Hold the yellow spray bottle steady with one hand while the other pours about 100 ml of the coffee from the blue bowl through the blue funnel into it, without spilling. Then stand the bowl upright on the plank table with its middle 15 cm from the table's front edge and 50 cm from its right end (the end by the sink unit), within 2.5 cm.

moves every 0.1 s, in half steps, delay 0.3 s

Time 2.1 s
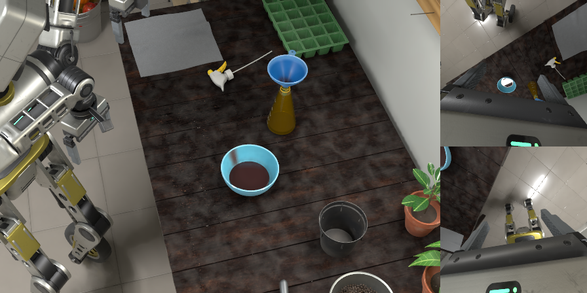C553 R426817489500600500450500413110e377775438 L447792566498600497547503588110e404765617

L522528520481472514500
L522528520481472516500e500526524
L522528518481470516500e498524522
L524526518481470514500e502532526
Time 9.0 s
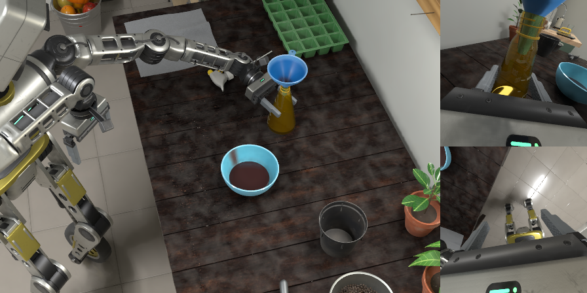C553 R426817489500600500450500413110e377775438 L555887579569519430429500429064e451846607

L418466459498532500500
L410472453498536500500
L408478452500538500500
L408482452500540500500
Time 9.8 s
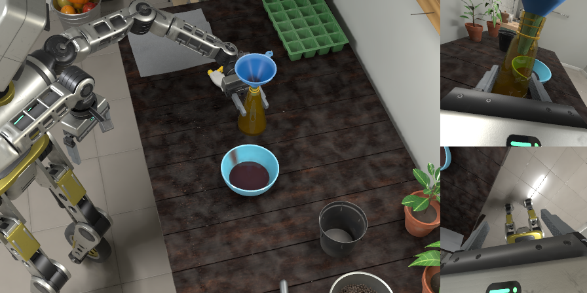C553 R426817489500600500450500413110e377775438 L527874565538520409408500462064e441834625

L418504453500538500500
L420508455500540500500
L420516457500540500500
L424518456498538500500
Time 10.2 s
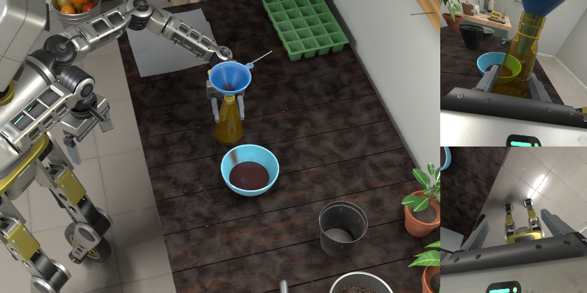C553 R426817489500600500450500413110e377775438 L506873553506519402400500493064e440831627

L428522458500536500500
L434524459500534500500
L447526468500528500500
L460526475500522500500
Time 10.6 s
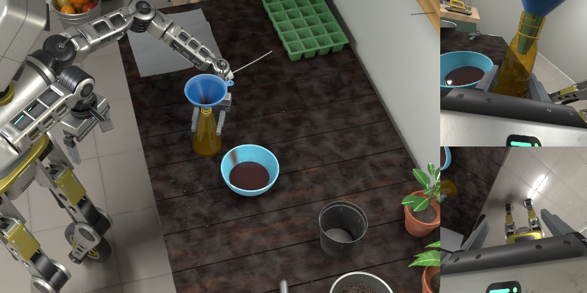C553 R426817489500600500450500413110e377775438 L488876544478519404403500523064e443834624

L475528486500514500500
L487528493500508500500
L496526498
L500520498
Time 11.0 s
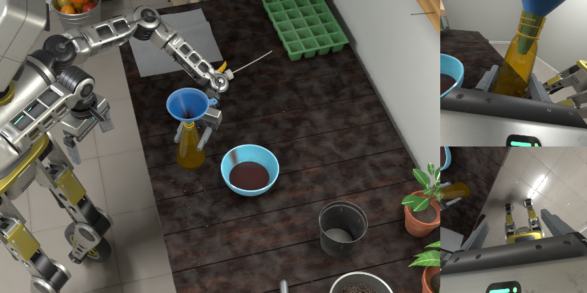C553 R426817489500600500450500413110e377775438 L478881538460519410409500540064e445837620

L500510500
L500504500
hold
hold
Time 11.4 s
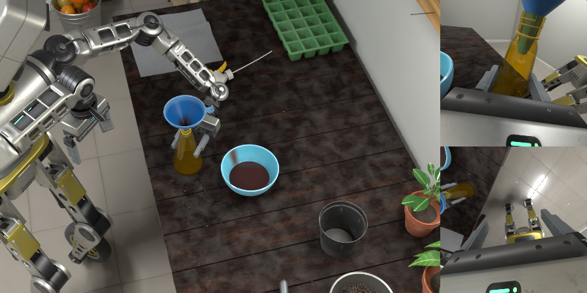C553 R426817489500600500450500413110e377775438 L476887537457519412410500544064e447840617

L500504502500500500535
hold
L502502504
L504498506
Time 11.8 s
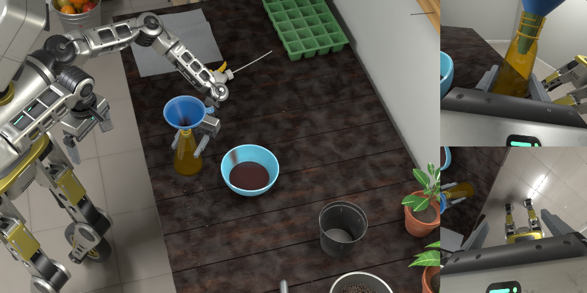C553 R426817489500600500450500413110e377775438 L476887537457519412410500544064e447840617

L510496519
R500502500 L515494535
R504508504502496496500 L522490552502500500500e500488504
R511518509501492492500 L531486564502500498500
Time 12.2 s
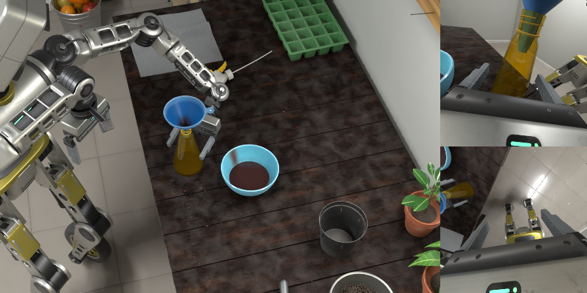C553 R426817489500600500450500413110e377775438 L477887537457518412410500544099e447840617

R517532515503486486500 L545484562503502494500
R524542518504480482500 L556484549505504490500
R528548520504478478500 L559482515509508483500
R530552524504476476500 L557486481512512477500
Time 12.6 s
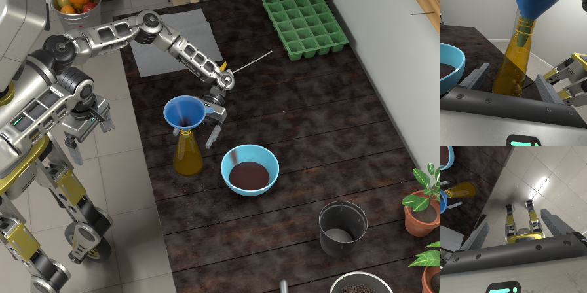C553 R427819490503600501453502412110e377776437 L482885548457520412410500543099e447838618

R530552526506474475500 L551490468514514473500
R532552525506474475500 L548494470514512473500
R530550526506476475500e509524489 L542494476514512473500
R530550526506476475500 L537496481514512473482
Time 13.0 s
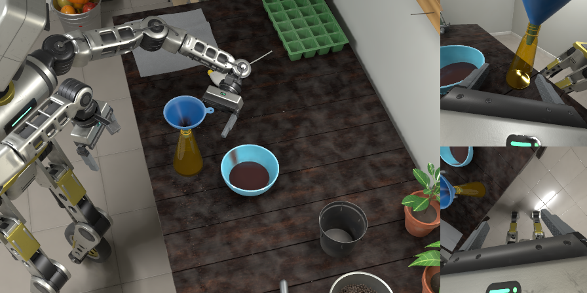C553 R433829494519598505469511406110e379781434 L494881553455530416413508549099e453838609

R530548526506474475500 L531496485514512475500
R530548526506474475496 L529498490514512475468
R530546526504476476500 L527500492514512473500
R528546526504476476500 L526502494514514473488
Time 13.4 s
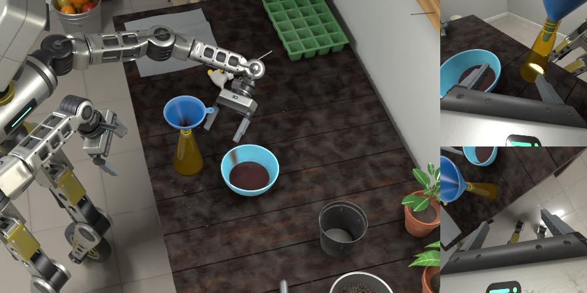C553 R440841500535593515491519402110e382787431 L504880547456548424421520559091e459836598

R528546528506474475500 L524502496514514475500
R528544528506474475500 L522502496514512475500
R528544526506476475500 L520502498514512473500
R528544528506476475497 L518502502514512473500
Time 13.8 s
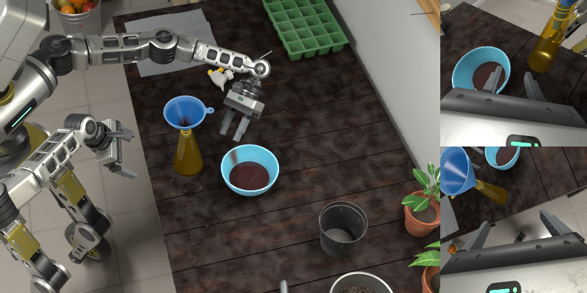C553 R447851506548584526514522403106e385795429 L510880545460564434433528569046e461832591

R528542528506476475497 L516502503514512475500
R528542526504476476500 L516504503512512475500e495478514
R528542526504476476500 L514504505512512475500
R526540528506474473500 L513502507514512475500
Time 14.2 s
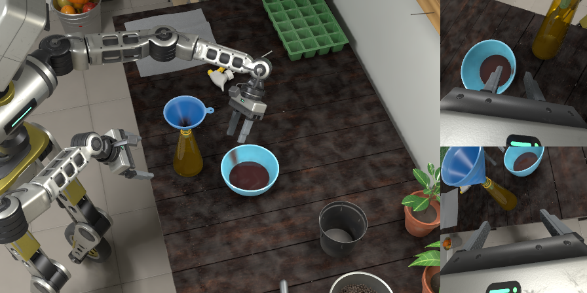C553 R453861512556573539536521409103e389806428 L514881545469578445446533578046e462828591

R526540526506474475500 L513504507514512473500
R526540526506476475500 L511504507514512473500
R526538528506476475500 L511502509512512475500
R524538526504476478500 L511504509512512477500
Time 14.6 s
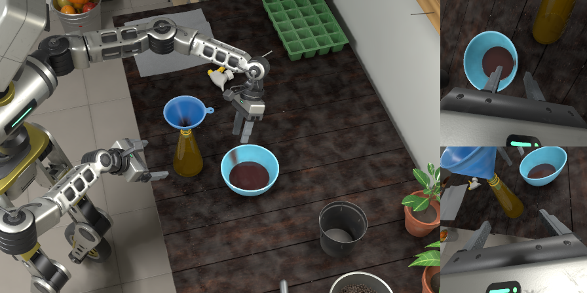C553 R460872519560558555559514421103e392822429 L518881546482589458463534586046e461823596

R520532520504480480500 L509502507510510481500
R513526517505484484500 L504502504507508485500
R511516509503490490500 L504502504505504492500
R506508505501496494500 L502500502504502496500
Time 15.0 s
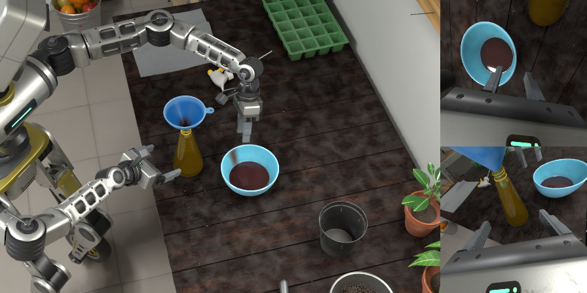C553 R465879524558547567573506432103e394830432 L520882548495594466476532592046e459821599

R502504504500498498500
R502500500 L500500500
hold
hold
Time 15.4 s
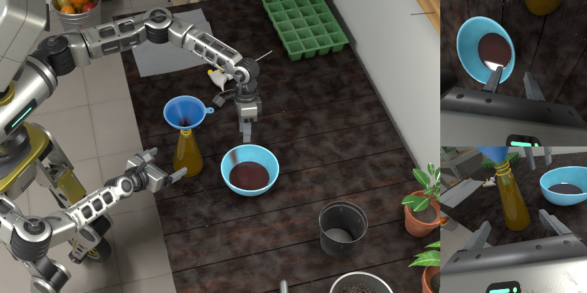C553 R467884527556540573579500439103e395835434 L521882548501596471482529594046e459820601

R507506511 L500510496
R518512523 L499524492
R529522538 L501540488
R536526545500502500497 L501548484500500498497
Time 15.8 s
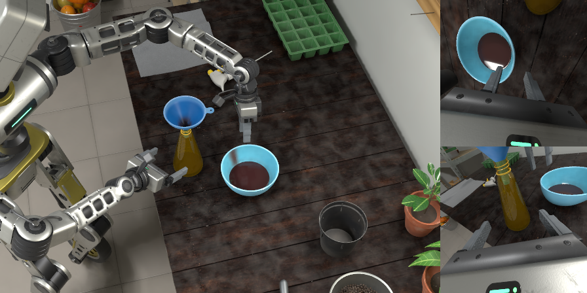C553 R468884527556540573579500439103e395835434 L521883548501596471482529594046e459820601

R534526547 L501548486
R532524544500500498496 L501544486500502500494
R527520536 L501536488
R522516528500500500494 L501526492500500500495
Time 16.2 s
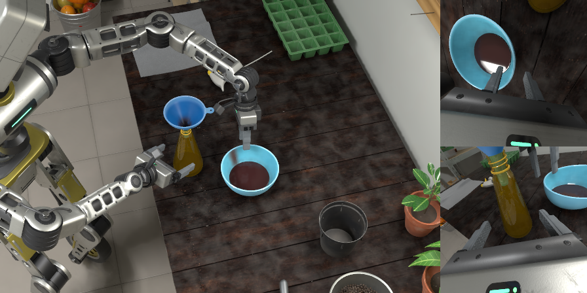C553 R474888534556540573579500439100e400838443 L521890546501596471482529594043e460824598

R516510519 L499518494
R509506511 L500512496
R504502506 L500508500
L500502500
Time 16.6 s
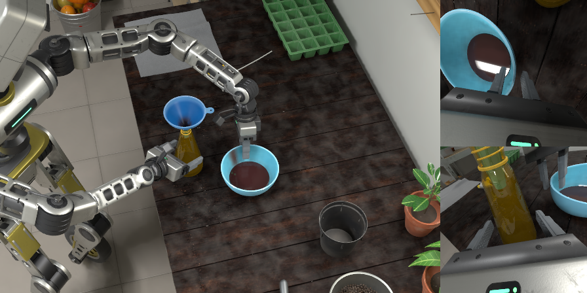C553 R480892542556540573579500439090e404840455 L521898543501596470483529594032e461827595

hold
R500500498500500500478 L502498500500500500468
hold
R500500500 L500500500
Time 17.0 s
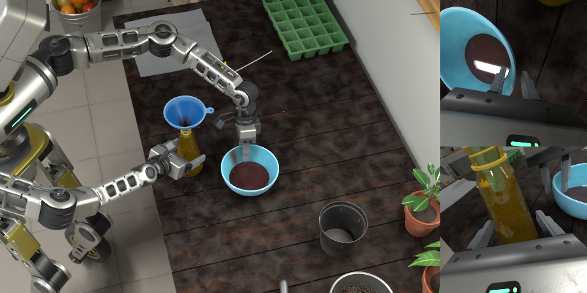C553 R481893544556540573579500439090e405840458 L521900543501596471483529594032e461828594

hold
hold
hold
R500500500500500500495 L498486500
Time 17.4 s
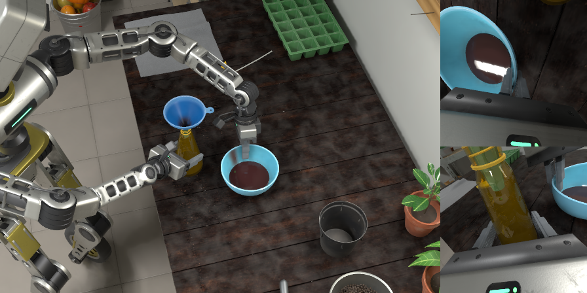C553 R481893544556540573579500439072e405840458 L521900543501596471483529594007e461828594

L498468500
L502442498496500498500e495468514
L500420500
L498408502496500496500
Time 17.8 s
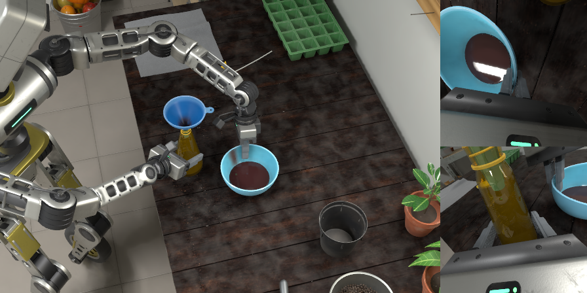C553 R481893544556540573579500439072e405840458 L521900543501596472483528594008e461828594

L496402504496500494500
L497396508494500495500
L495392510493502493500
L493390509495502492500
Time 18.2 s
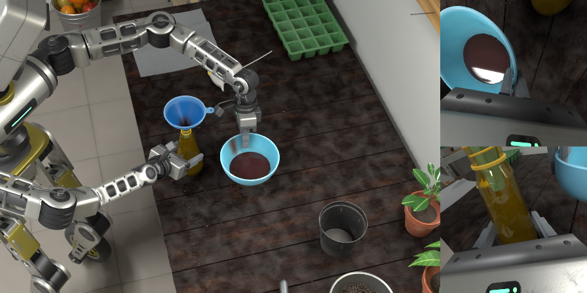C553 R481893544556540573579500439073e405840458 L521885543502596472483528595008e460820597

R498500500500500500504 L491390509495500492500
L489392509495500490500
L485394511495502490500e482466520
L479398514495502490500e480468522
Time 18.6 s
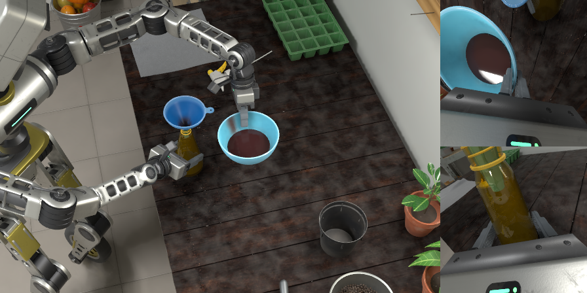C553 R481893544556540573579500439074e405840458 L520862546506595470486530594008e457813603

L473404514495502488500e476476528
L465428513495504486500
L459454511493504487500
L463480509493502491500
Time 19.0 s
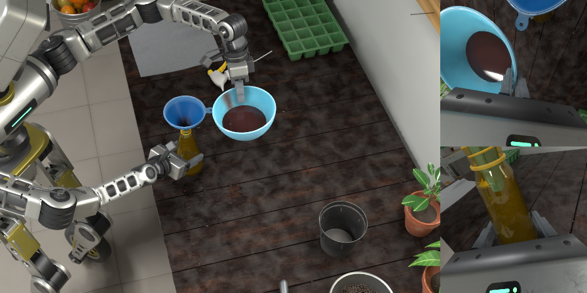C553 R481893544556540573579500439074e405840458 L516837549513594469489532594008e452804608

L472494506495502492500
L486500503
hold
hold
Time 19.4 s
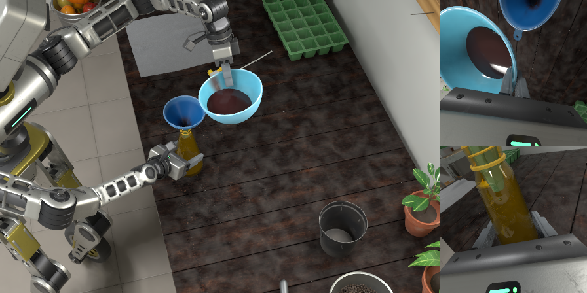C553 R481893544556540573579500439074e405840458 L509829551520592467494535593008e448805615

L498496498496500498500
L498496498494500499500
hold
hold
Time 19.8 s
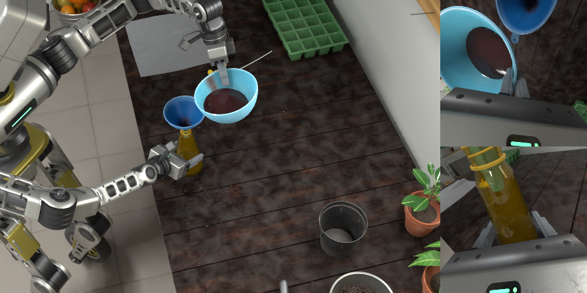C553 R481893544556540573579500439074e405840458 L507829552521592467495535594008e447806617

L496498500496500494500
L490500501493502491500
L484500501493504485500
L480502502492504481500
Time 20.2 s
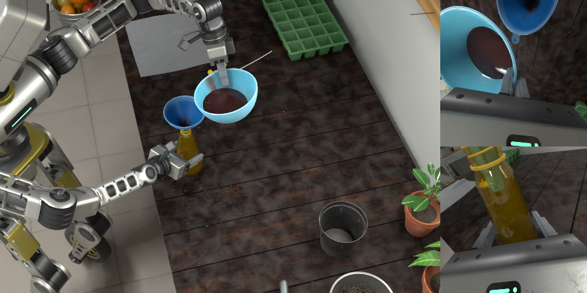C553 R481893544556540573579500439074e405840458 L507829552522591466495536593008e447807617

L478504502490504479500
L478504502490504479500
L478504500492504479500
L478504500492504481500
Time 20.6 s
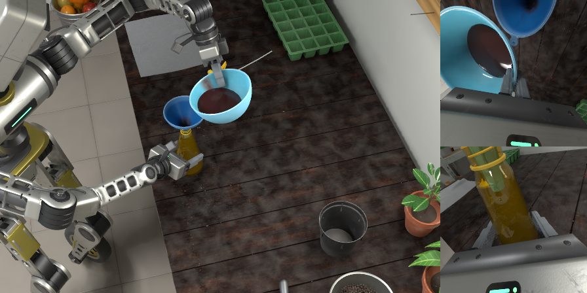C553 R481893544556540573579500439074e405840458 L504831552531587463501539592008e443810623

L478504502490504481500
L480502502490504479500
L488500501490504477500
L496498500490502477500
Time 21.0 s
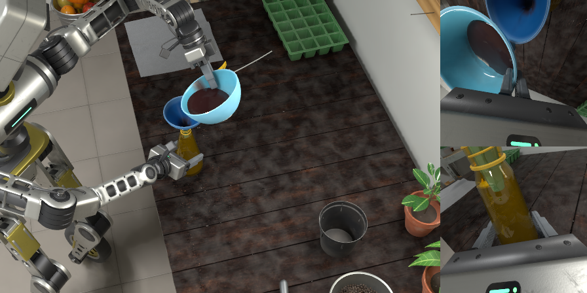C553 R481893544556540573579500439074e405840458 L499832552543580458510542590008e437816630

L498498500493500485500
L500496498493500491500
L500496498493500493500
L500496500495500492500
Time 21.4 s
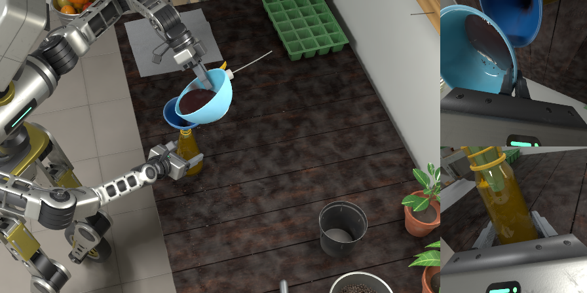C553 R481893544556540573579500439074e405840458 L497833553555569453520544587008e430822635

L502496500495500492500
L502496500495500492500
L500496500494500495500
L498496500496500494500
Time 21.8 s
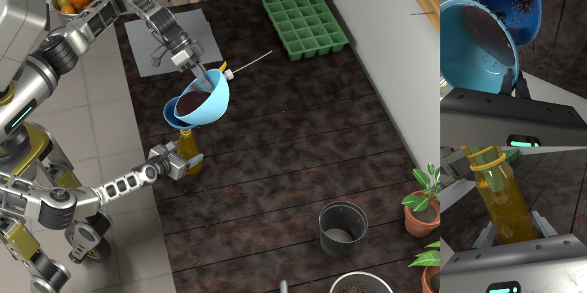C553 R481893544556540573579500439074e405840458 L497833552560564451523545587008e428823636

hold
L498496498496500496500
L500494500494500495500
L498496500496500494500
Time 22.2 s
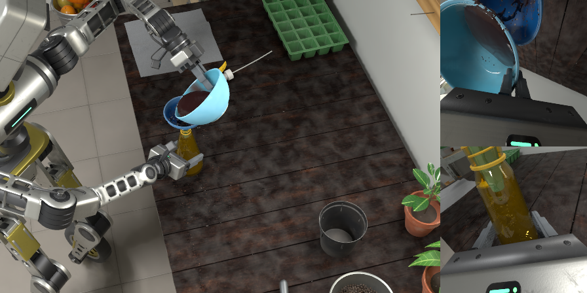C553 R481893544556540573579500439074e405840458 L498833553563560451525544586008e427824637

L498496500496500496500
L498496500496500496500
L498496500496500494500
L498498500496500494500
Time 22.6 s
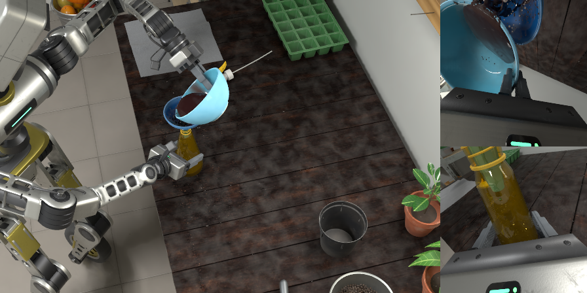C553 R481893544556540573579500439074e405840458 L497833552565558450526545586008e425825638

L498496500496500496500
L500496500496500494500
L498496500496500494500
L498498500496500494500
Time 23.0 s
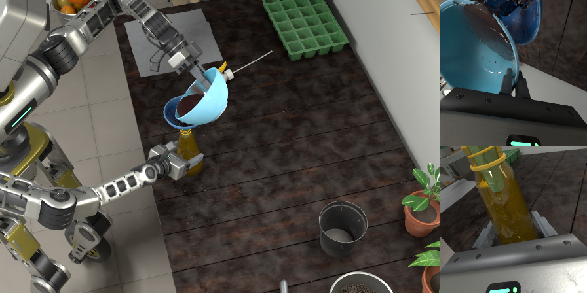C553 R481893544556540573579500439074e405840458 L497833552567555449528545585008e424826638

hold
L498496500496500496500
L498496500496500496500
L498496500496500496500
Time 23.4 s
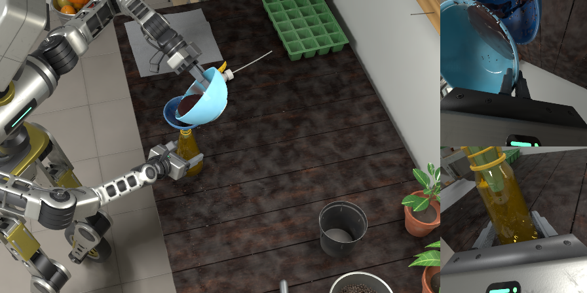C553 R481893544556540573579500439074e405840458 L497833553569551449530544585008e423827639

L498496500496500496500
hold
L500498500501500508500
L500498498503500518500
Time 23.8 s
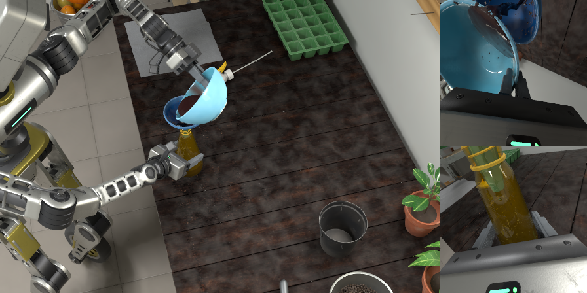C553 R481893544556540573579500439074e405840458 L497833553570549448531544584008e422827639

L500498498504500522500
L500498500502500522500
L500498500502500522500
L500496500504500520500
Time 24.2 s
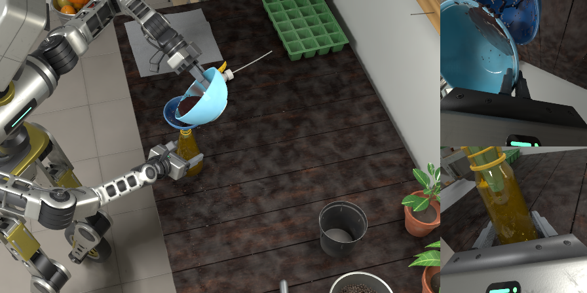C553 R481893544556540573579500439074e405840458 L497833552567555450528544585008e424826638

hold
L500498500498500502500
L498498500
hold
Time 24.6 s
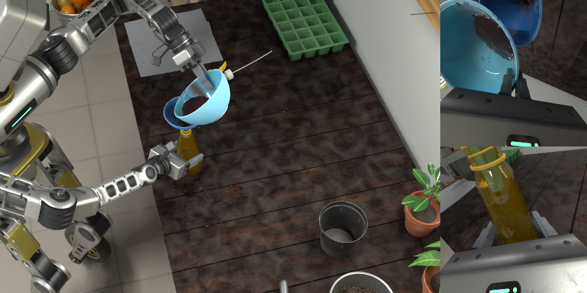C553 R481893544556540573579500439074e405840458 L497833552555569453520544587008e430822635

hold
hold
hold
hold
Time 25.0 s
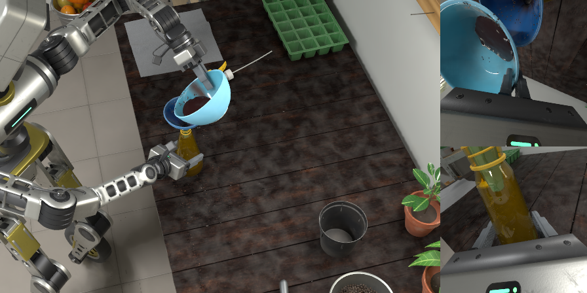C553 R481893544556540573579500439074e405840458 L497833552555569453520544588008e430822635

hold
hold
hold
hold
